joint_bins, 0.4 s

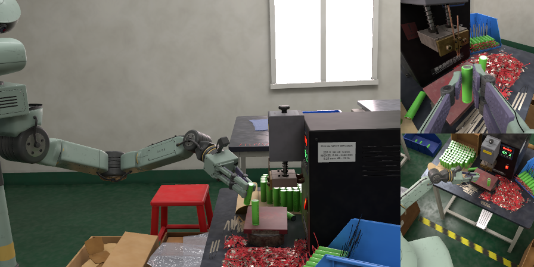R joints -21 63 74 101 -94 -45 -150, 663 -464 120, -6 -94 -35, -100 7 -1, 17. Torso joints 585. Camera -159 -1353 529, 59 78 -21, 79 -61 -6

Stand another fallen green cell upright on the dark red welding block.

134 81 119 122 110 156 182 0 128
